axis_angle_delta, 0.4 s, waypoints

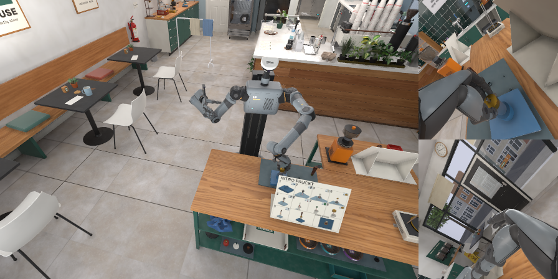R 417 -365 515, 42 91 1, 90 -41 -10, 96, tips 17 -13 122, 29 106 123, 6 107 125, -18 107 121. L 599 150 141, 1 0 -100, 2 -100 0, 28, tips 17 -24 124, 26 -70 125, 6 -67 125, -13 -41 59. Base. Camera 1649 -282 1315, -74 -8 -67, -11 99 0

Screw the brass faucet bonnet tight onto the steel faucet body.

right position: -0.1 0.0 0.0; rotation: -0.70 0.52 -0.49 0.1
left position: 0.0 -0.1 -0.1; rotation: 0.01 0.00 -1.00 50.0; gripper: 1.3; thumb: 0.1 -0.7 -0.1; index: 0.0 0.4 0.0; middle: 0.0 0.3 -0.1; ring: 0.0 -0.1 -0.2
base: 0.0 0.0 0.0
